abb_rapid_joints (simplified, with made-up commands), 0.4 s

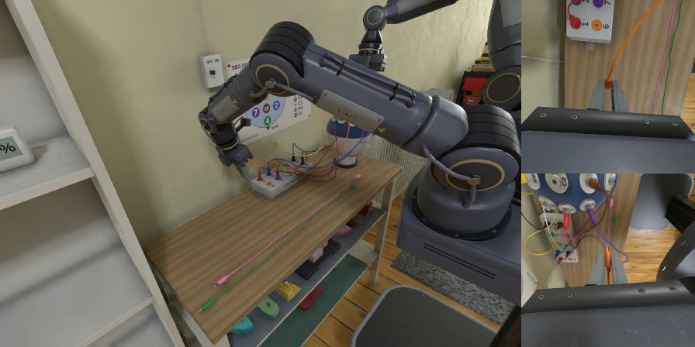R joints 25 26 42 96 -21 69 -76, 449 -156 330, -5 29 -96, -99 -16 0, 11. L joints 19 55 12 64 -13 63 -96, 596 267 155, -1 -31 -95, -100 0 1, 11. Torso joints 555. Base. Camera -1 703 577, 66 -56 -50, -68 -73 -9
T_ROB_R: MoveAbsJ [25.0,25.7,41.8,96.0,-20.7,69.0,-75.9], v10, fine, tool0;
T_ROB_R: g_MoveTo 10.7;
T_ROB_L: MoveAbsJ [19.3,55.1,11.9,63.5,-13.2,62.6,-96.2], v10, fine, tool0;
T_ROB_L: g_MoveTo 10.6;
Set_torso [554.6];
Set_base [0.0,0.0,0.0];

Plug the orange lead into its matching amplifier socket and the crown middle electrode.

T_ROB_R: MoveAbsJ [36.4,37.6,43.4,78.5,-11.0,77.9,-94.2], v200, fine, tool0;
T_ROB_R: g_MoveTo 0.0;
T_ROB_L: MoveAbsJ [21.1,66.6,20.2,54.6,-4.6,63.7,-99.9], v300, fine, tool0;
T_ROB_L: g_MoveTo 0.3;
